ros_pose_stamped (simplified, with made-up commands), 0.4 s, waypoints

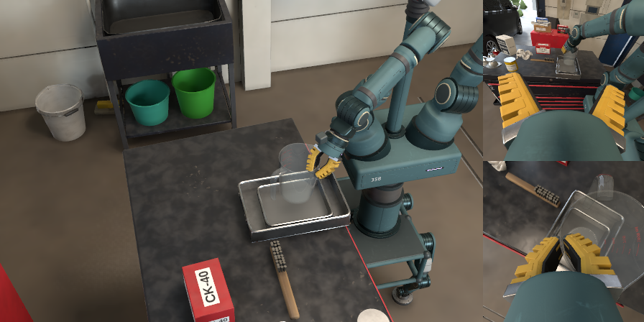R 360 -404 196, 28 -57 -77, -79 -60 15, 1. L 395 109 357, -2 -99 -15, -100 3 -5, 87. Camera 1424 -792 1359, -70 12 -71, 20 98 -3
right_pose: {position: {x: 0.3600, y: -0.4041, z: 0.1959}, orientation: {x: 0.854, y: -0.397, z: 0.264, w: 0.210}}
right_gripper: {position: 0.0011}
left_pose: {position: {x: 0.3948, y: 0.1089, z: 0.3571}, orientation: {x: 0.518, y: -0.556, z: 0.467, w: 0.452}}
left_gripper: {position: 0.0870}

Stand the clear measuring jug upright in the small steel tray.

right_pose: {position: {x: 0.3602, y: -0.4032, z: 0.1802}, orientation: {x: 0.860, y: -0.387, z: 0.271, w: 0.195}}
right_gripper: {position: 0.0000}
left_pose: {position: {x: 0.3950, y: 0.1090, z: 0.3568}, orientation: {x: 0.518, y: -0.556, z: 0.467, w: 0.452}}
